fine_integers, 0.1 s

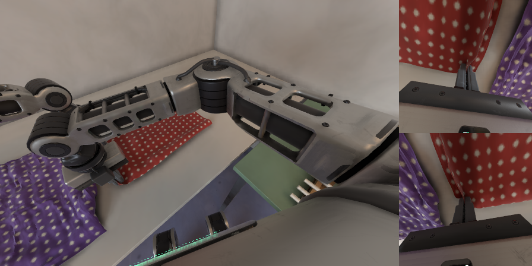R 316 161 820, 0 0 -100, 39 -92 0, 2. L 464 220 814, 1 -2 -100, -39 92 -3, 2. Base. Head -17 52. Camera 112 -22 1212, 59 -18 -78, -30 -96 0
31579,16091,82019,30762,6279,-68,212,46390,22010,81373,-6253,30748,-392,177,0,0,0,-3007,8997

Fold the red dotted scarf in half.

31593,16097,81993,30766,6278,-77,201,46399,22018,81273,-6253,30775,-371,61,-1,1,0,-3003,8996
